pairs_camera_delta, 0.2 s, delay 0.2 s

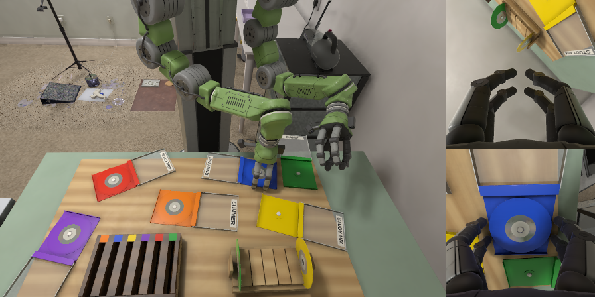R 129 77 798, -4 67 74, 14 -73 66, 112, tips 19 -64 146, 18 64 147, -18 63 147, -18 -64 147. L 288 39 607, -27 88 -40, 68 47 56, 13, tips 18 15 146, 18 -14 146, -18 -15 146, -18 14 146. Base. Camera 662, 4 -67 -75

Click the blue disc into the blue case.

R: position x=+1 y=-9 z=-9 rotation rx=-0.2 ry=+0.0 rz=+0.0 grip=-26 thumb thumb_x=+0 thumb_y=+13 thumb_z=+0 index index_x=+0 index_y=-14 index_z=+0 middle middle_x=+0 middle_y=-13 middle_z=-1 ring ring_x=+0 ring_y=+12 ring_z=-1 | L: position x=+0 y=+0 z=+0 rotation rx=-0.1 ry=+0.0 rz=+0.0 thumb thumb_x=+0 thumb_y=+0 thumb_z=+0 index index_x=+0 index_y=+0 index_z=+0 middle middle_x=+0 middle_y=+0 middle_z=+0 ring ring_x=+0 ring_y=+0 ring_z=+0 | base forward=+0 left=+0 turn_left=+0.0
